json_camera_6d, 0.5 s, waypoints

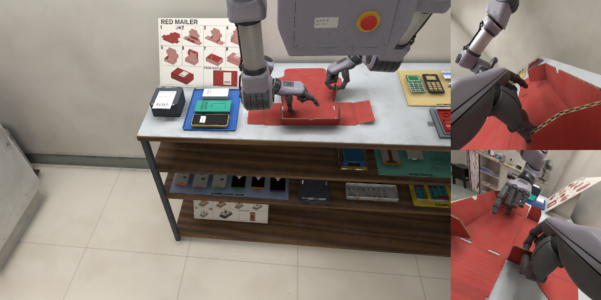R 448 -248 1517, -4 85 52, -99 -11 10, 0, tips 16 34 109, 21 48 108, 5 45 65, -12 42 56, -27 39 51. L 317 -172 1463, 55 62 56, -83 34 44, 59, tips 15 3 123, 25 -97 126, 5 -43 75, -11 -40 66, -27 -38 60. Base. Camera 987, -9 -70 -71
{"right": {"position": [0.448, -0.248, 1.517], "rotation": [-0.139, 0.510, -0.849, -0.989, -0.107, 0.098], "gripper": 0.000, "thumb": [0.016, 0.034, 0.109], "index": [0.021, 0.048, 0.108], "middle": [0.005, 0.045, 0.065], "ring": [-0.012, 0.042, 0.056], "little": [-0.027, 0.039, 0.051]}, "left": {"position": [0.317, -0.172, 1.463], "rotation": [-0.087, 0.708, -0.701, -0.830, 0.337, 0.444], "gripper": 0.059, "thumb": [0.015, 0.003, 0.123], "index": [0.025, -0.097, 0.126], "middle": [0.005, -0.043, 0.075], "ring": [-0.011, -0.040, 0.066], "little": [-0.027, -0.038, 0.060]}, "base": [0.000, 0.000, 0.000]}

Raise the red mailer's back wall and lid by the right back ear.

{"right": {"position": [0.446, -0.246, 1.513], "rotation": [-0.112, 0.623, -0.774, -0.993, -0.092, 0.069], "gripper": 0.000, "thumb": [0.020, 0.059, 0.094], "index": [0.020, 0.030, 0.092], "middle": [0.005, 0.045, 0.063], "ring": [-0.012, 0.042, 0.056], "little": [-0.027, 0.039, 0.051]}, "left": {"position": [0.321, -0.162, 1.468], "rotation": [-0.098, 0.714, -0.694, -0.805, 0.353, 0.477], "gripper": 0.071, "thumb": [0.009, 0.015, 0.120], "index": [0.025, -0.098, 0.126], "middle": [0.005, -0.043, 0.075], "ring": [-0.011, -0.040, 0.065], "little": [-0.027, -0.037, 0.060]}, "base": [0.000, 0.000, 0.001]}
